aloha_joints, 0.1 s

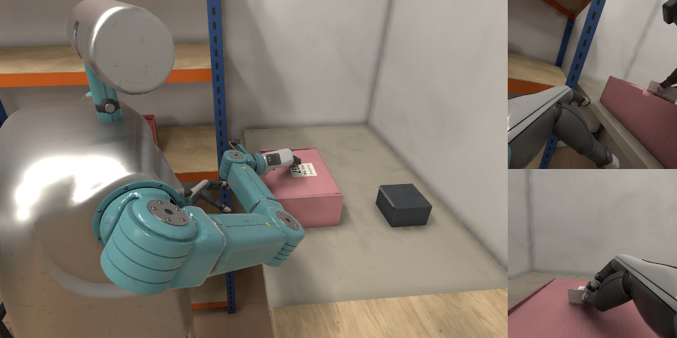R joints 63 -10 -84 80 -21 -88 128, 560 152 144, 67 42 -62, 72 -56 41, 0, tips 16 39 124, 21 49 125, 4 52 125. L joints -33 6 -9 129 -67 -27 137, 379 229 28, 84 -37 -41, -46 -88 -14, 96, tips 16 12 123, 21 -104 125, 4 -107 125. Torso joints 288. Base. Camera 39 -568 664, 41 75 -52, 88 -48 0
[-0.582, 0.100, -0.163, 2.245, -1.171, -0.466, 2.395, 1.00, 0.016, 0.012, 0.123, 0.021, -0.104, 0.125, 0.004, -0.107, 0.125, 1.107, -0.179, -1.461, 1.396, -0.375, -1.538, 2.237, 0.00, 0.016, 0.039, 0.124, 0.021, 0.049, 0.125, 0.004, 0.052, 0.125, 0.288, 0.000, 0.000, 0.000]

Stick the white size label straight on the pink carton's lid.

[-0.583, 0.102, -0.164, 2.249, -1.168, -0.469, 2.392, 1.00, 0.015, 0.012, 0.123, 0.021, -0.106, 0.124, 0.004, -0.107, 0.125, 1.185, -0.112, -1.422, 1.450, -0.152, -1.478, 2.219, 0.00, 0.016, 0.038, 0.124, 0.022, 0.050, 0.126, 0.004, 0.055, 0.126, 0.287, 0.000, 0.000, 0.000]
